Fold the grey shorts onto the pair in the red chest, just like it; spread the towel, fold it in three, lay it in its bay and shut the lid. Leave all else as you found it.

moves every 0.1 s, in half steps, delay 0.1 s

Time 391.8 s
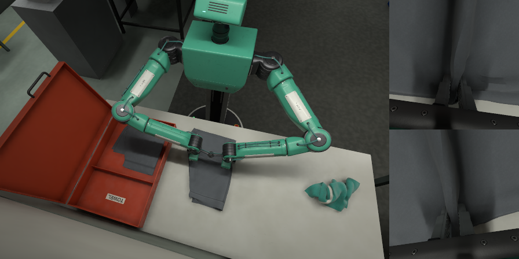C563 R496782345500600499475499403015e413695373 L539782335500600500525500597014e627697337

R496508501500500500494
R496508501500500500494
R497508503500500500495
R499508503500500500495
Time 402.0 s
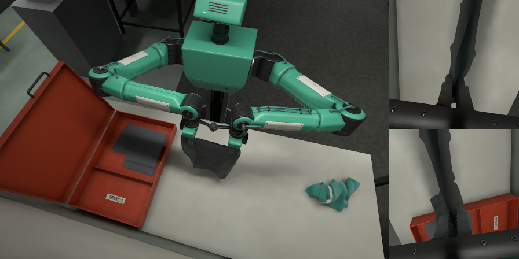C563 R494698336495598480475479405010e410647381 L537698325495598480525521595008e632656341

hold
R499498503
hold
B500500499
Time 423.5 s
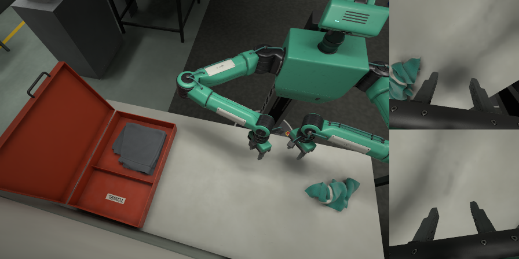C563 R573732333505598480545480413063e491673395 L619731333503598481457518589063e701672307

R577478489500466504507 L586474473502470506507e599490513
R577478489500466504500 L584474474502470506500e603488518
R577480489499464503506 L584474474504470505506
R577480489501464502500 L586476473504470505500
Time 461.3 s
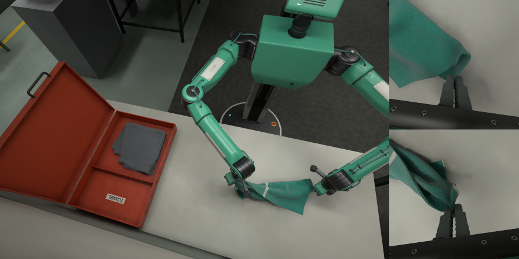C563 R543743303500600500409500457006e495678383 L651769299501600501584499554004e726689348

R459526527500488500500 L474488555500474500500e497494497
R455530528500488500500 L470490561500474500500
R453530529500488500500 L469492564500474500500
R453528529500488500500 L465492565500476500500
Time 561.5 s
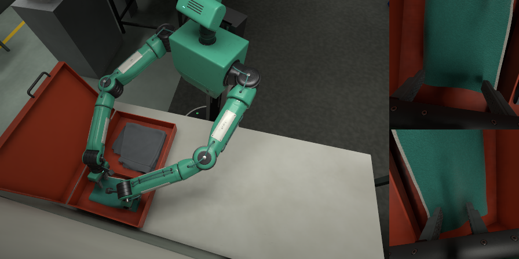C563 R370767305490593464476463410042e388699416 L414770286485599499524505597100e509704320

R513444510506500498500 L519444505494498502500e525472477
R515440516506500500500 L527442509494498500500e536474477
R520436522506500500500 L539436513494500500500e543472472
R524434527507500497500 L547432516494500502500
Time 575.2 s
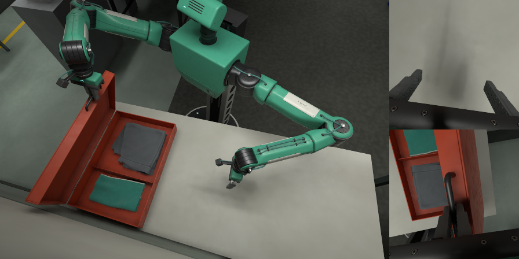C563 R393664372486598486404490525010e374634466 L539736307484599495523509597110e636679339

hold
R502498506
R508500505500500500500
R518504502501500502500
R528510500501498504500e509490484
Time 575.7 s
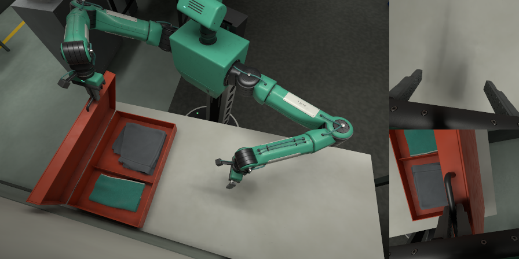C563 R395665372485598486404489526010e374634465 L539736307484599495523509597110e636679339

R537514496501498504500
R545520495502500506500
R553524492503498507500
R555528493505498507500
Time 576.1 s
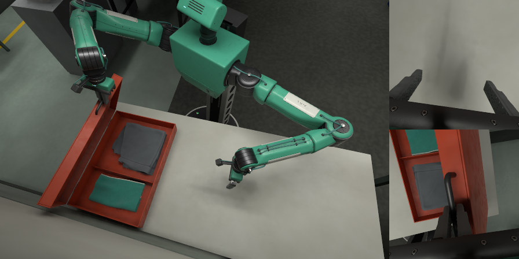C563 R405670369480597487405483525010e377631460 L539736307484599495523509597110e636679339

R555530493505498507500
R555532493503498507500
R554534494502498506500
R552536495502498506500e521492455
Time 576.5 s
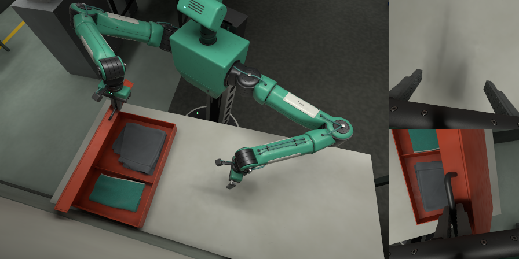C563 R416676366474596488406478525010e380630453 L539736307484599495523509597110e636679339

R550538496505498507500
R550540496505498507500
R548542496505498507500
R546542497505498507500 L500496504
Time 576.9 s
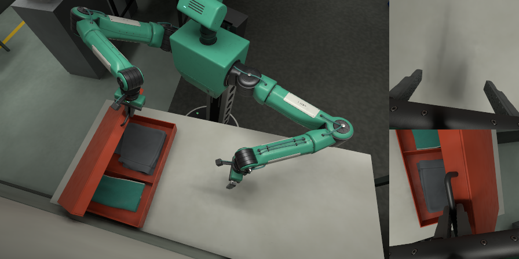C563 R427685363468594490407472525010e385628443 L539736307484599495523509597110e636679339

R546544497505498507500
R544546498503498507500
R542548498503498507500
R542550498505498507500
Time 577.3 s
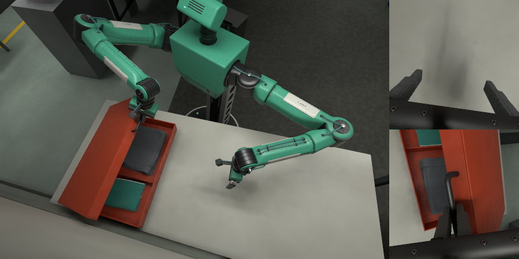C563 R437697360461592491410464524010e392629429 L539736307484599495523509597110e636679339

R540552499505498507500
R537552501505500507500e535514448
R534552500505500507500e536516449
R532554500505498507500e534522450
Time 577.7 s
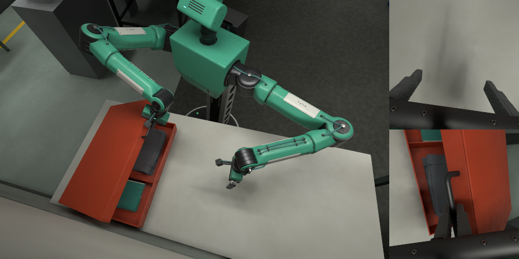C563 R445709358456589493412458524010e400632418 L539736307484599495523509597110e636679339

R532556500505498507500
R530558501505498507500
R529558502505498507500
R525558503505498507500
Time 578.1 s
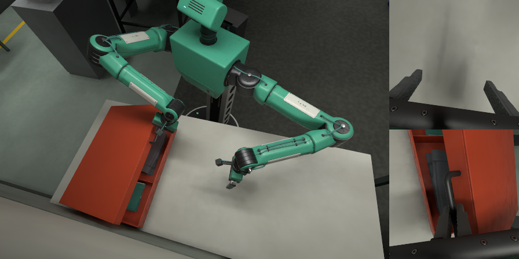C563 R451720357451587494415453523010e406636410 L539736307484599495524509597110e636679339

R525560503505498507500
R521562505505500507500
R519562505504500505500
R517562506505498507500
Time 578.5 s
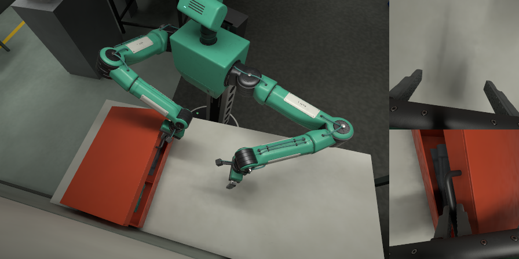C563 R456734356445584496418447523010e414643401 L539736307484599495523509597110e636679339

R516562507505498507500
R511554506505498507500
R509544507504498505500
R506532509
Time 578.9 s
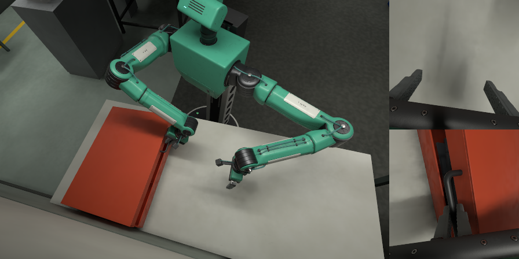C563 R459747355440580497421442522010e421652394 L539736307484599495523509597110e636679339

R504522509504500500500
R504512509
hold
R502498510502498499500
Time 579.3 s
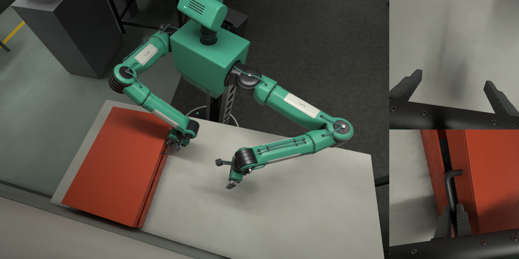C563 R459752355439580498422441521010e423656392 L539736307484599495524509597110e636679339

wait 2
R502498510
R502500510
R502504510503500501500
R502508510
R502510510
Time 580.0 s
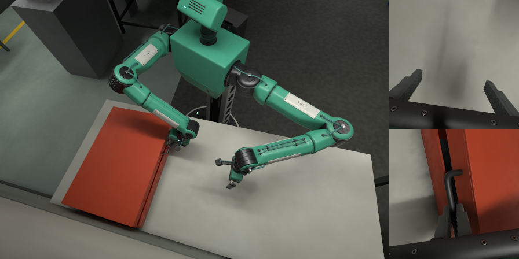C563 R459752355439579497422441521010e424656391 L539736307484599495523509597110e636679339

R502510510503498501500e500520496
R502512510e496532495
R504512509504500500500e494532496
R502512510504500500500e500524496
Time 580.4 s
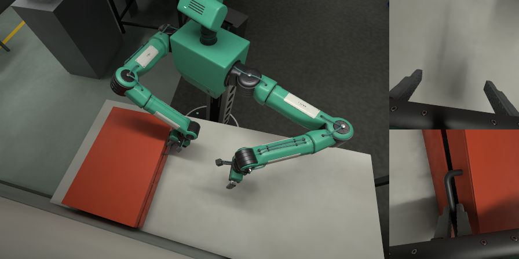C563 R459756355438579497423440521010e423661390 L539736307484599495523509597110e636679339

R501512508503498501500e504522494
R501510508503498501500e504518494
R501506508e505510496
R501506508503500501500
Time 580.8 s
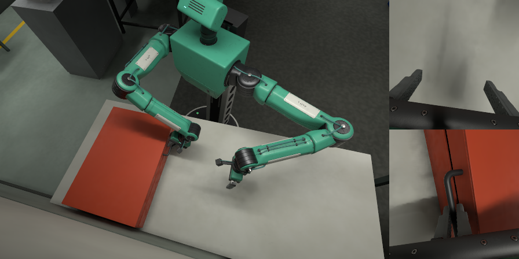C563 R460758355437578498424439521010e424664390 L539736307484599495523509597110e636679339

R501504508
hold
hold
R501500508
hold
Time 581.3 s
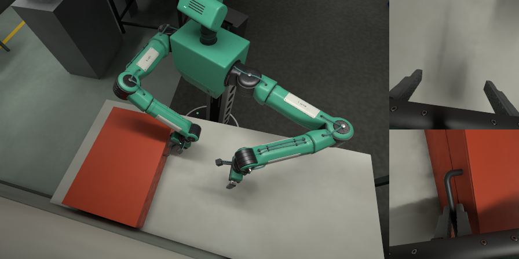C563 R460759355437577498424438521010e425665389 L539736307484599495523509597110e636679339

R501502508
R501502508
hold
hold
R501500508504498499509
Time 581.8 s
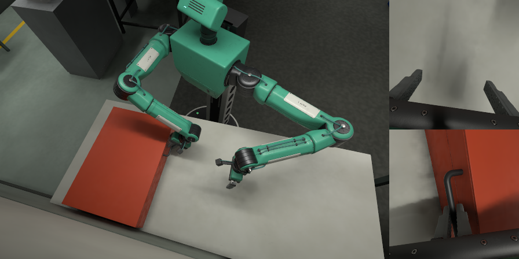C563 R460760355436577498424438521010e425665389 L539736307484599495523509597110e636679339

hold
R500500506
R499500503500500500500
hold
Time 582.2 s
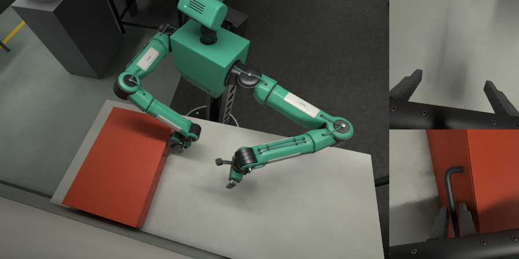C563 R460760356437578499424438519019e425665389 L539736307484599495523509597110e636679339

R500498500
hold
hold
hold
hold
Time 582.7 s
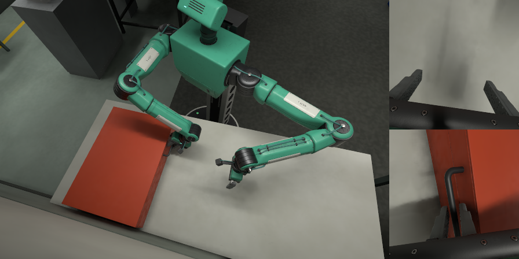C563 R460760355437577499424438519019e425665389 L539736307484599495523509597110e636679339

hold
R498498501
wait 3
R505492502
R512484504
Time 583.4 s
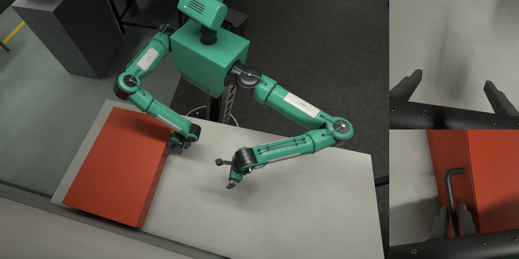C563 R460760355437577499424438520019e425665389 L539736307484599495523509597110e636679339

R520474503
R527464502
R534454504502498499500
R537448507503496497515
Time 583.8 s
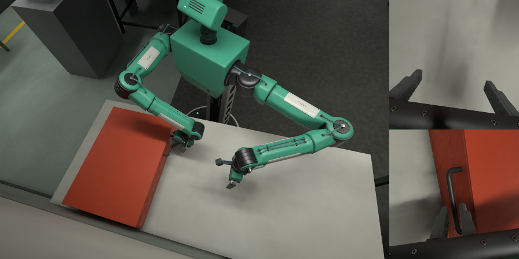C563 R466752355437578498423438519019e428662389 L539736307484599495523509597110e636679339

R535444508502494495500
R535444508502494493520
R533442508503494492500
R532442511503492492519
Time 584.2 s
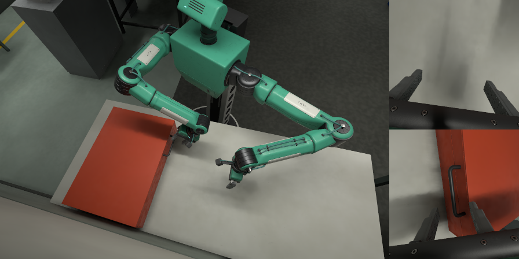C563 R473742356441580497420441515053e429657389 L539736307484599495523509597110e636679339

R530442512503492492500
R528442512503494492519
R524446512502494495500
R520456512502494495518
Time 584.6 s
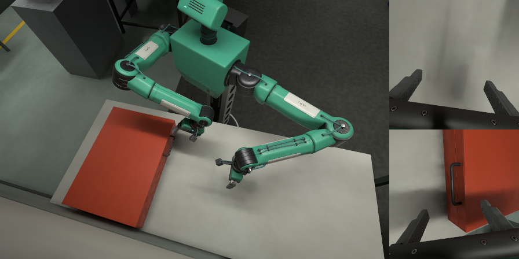C563 R480729358445584496416446508091e428650391 L539736307484599495523509597110e636679339

R514466509503496497500
R507476508501498497500
R505486507
hold
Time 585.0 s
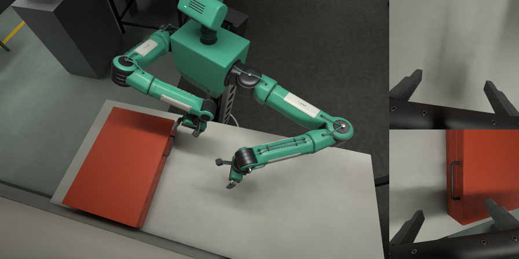C563 R483722360448585496415448505110e428647393 L539736307484599495523509597110e636679339

hold
hold
hold
hold
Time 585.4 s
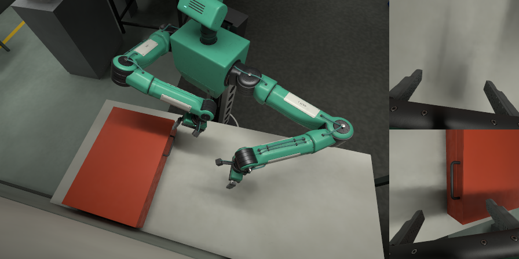C563 R483722360448585496415448505110e428646393 L539736307484599495523509597110e636679339

hold
hold
hold
hold
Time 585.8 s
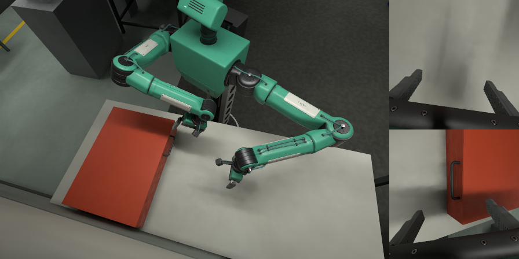C563 R483722360448585496415448505110e428646393 L539736307484599495523509597110e636679339

done
